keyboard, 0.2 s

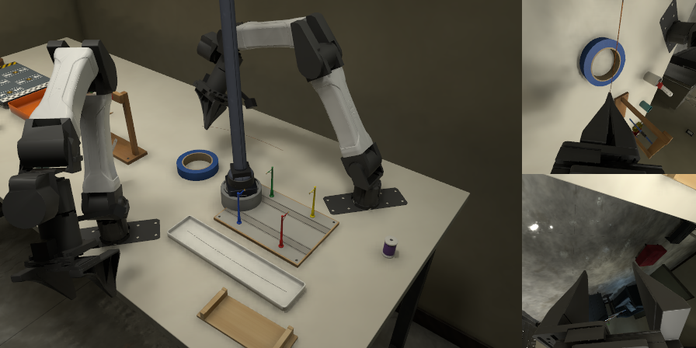R -281 605 489, 16 86 -49, 96 -25 -14, 75. L -141 611 1040, -49 82 -30, -67 -58 -48, 0. Camera 1521, 0 60 80, 100 0 0

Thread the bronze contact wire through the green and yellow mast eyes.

L> a24 f17 w4 i3 q1 l2
